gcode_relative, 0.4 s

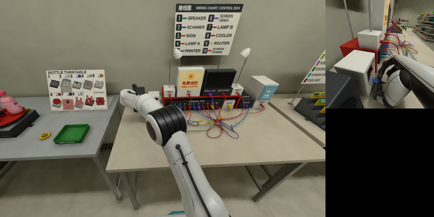R 788 175 32, 52 -3 -86, -6 -100 0, 1, tips 25 51 154, 32 81 157, 9 64 89, -14 62 79, -32 59 72. Base. Head -3 37. Camera 28 153 622, 80 -4 -60, -5 -100 0

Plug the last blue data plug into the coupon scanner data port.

G91 G1 X0.0 Y0.0 Z0.0 A0.0 B0.0 C0.0 S0.0
M100 (thumb) 0.6 3.8 -2.6
M100 (index) 0.7 -3.7 -3.7
